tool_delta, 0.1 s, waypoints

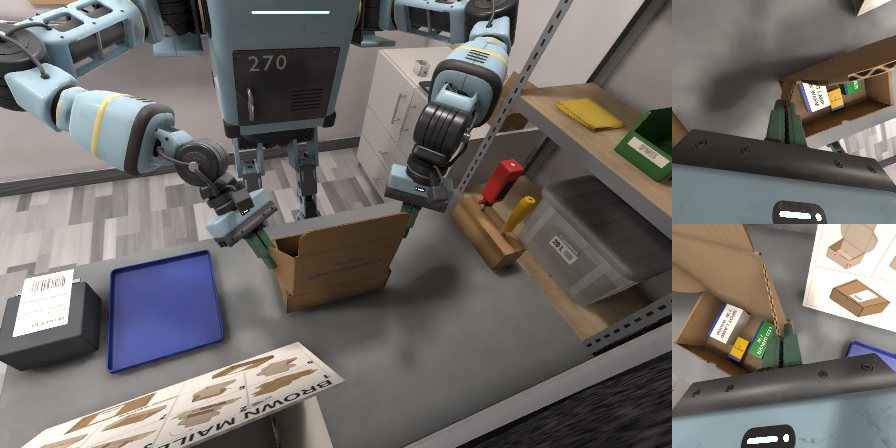R -55 525 343, 57 71 -41, -60 1 -80, 2. L 190 494 413, -8 97 -24, -97 -2 25, 2. Base. Camera 673, 9 76 64, 99 -12 0

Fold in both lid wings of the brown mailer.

R502467509449506549498 L501525505521506432498 B501500500
